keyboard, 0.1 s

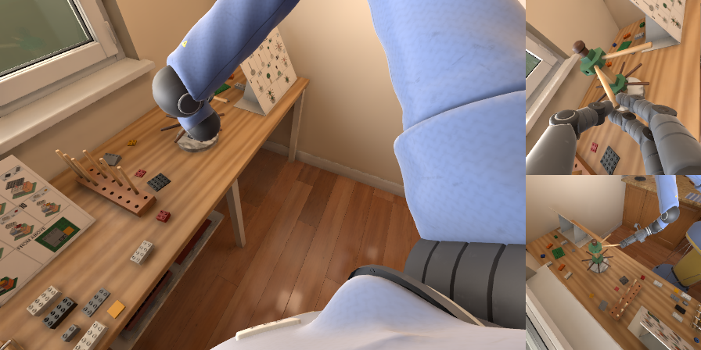R -219 449 615, -33 53 78, 80 59 -6, 0, tips 0 -11 175, 15 13 178, -15 2 175. Base. Camera 688, 0 76 65, 100 0 0

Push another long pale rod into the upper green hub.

> w1
